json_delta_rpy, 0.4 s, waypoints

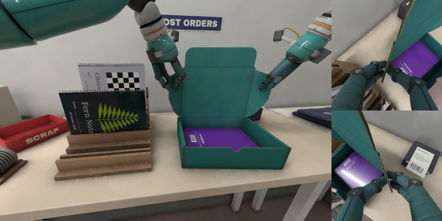R 613 -288 982, 38 34 -86, 68 -73 1, 0, tips 0 -6 144, 12 5 145, -12 11 146. L 604 -6 981, 39 -32 -86, -64 -77 0, 0, tips 0 7 144, 12 -5 145, -12 -10 147. Base. Camera 200 4 1052, 93 4 -36, 4 -100 0

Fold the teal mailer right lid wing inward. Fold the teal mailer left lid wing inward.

{"right": {"position": {"x": -11.5, "y": 31.5, "z": -0.6}, "rotation": {"roll": 0.9, "pitch": -1.7, "yaw": -15.9}, "thumb": {"thumb_x": 0.0, "thumb_y": 20.3, "thumb_z": -12.0}, "index": {"index_x": 0.0, "index_y": -19.4, "index_z": -10.8}, "middle": {"middle_x": 0.0, "middle_y": -20.2, "middle_z": -9.7}}, "left": {"position": {"x": -11.2, "y": -33.1, "z": -0.6}, "rotation": {"roll": -0.5, "pitch": -1.7, "yaw": 15.8}, "thumb": {"thumb_x": 0.0, "thumb_y": -21.4, "thumb_z": -12.4}, "index": {"index_x": 0.0, "index_y": 18.7, "index_z": -10.5}, "middle": {"middle_x": 0.0, "middle_y": 21.5, "middle_z": -9.9}}}
